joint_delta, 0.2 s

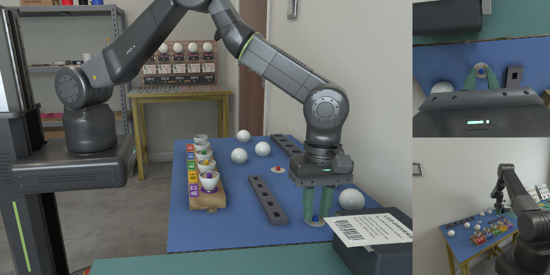R joints 30 66 57 0 58 61, 590 -380 816, 0 0 -100, -100 1 0, 24. Torso joints 472. Base. Camera 316 -899 1148, 10 95 -29, 99 -11 -2

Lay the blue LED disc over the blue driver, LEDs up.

R501501498500502499485 B500500500
